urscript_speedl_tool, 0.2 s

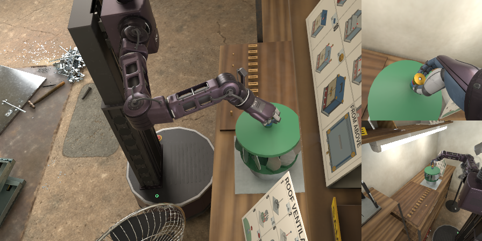R 83 1085 845, 13 96 24, 87 1 -50, 27, tips 13 19 104, 20 59 104, 5 59 105, -8 33 50, -18 34 46. Base. Camera 1356, -14 77 62, 98 18 0

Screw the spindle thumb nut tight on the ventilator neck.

speedl(in_tool([0.005, 0.003, -0.002, 0.35, -0.50, -1.92]), a=5)
rq_move(171)
set_thumb([0.000, 0.000, 0.000])
set_index([0.000, 0.000, 0.000])
set_middle([0.000, 0.000, 0.000])
set_ring([0.000, 0.000, 0.000])
set_little([0.000, 0.000, 0.000])
set_base([0.000, 0.000, 0.00])
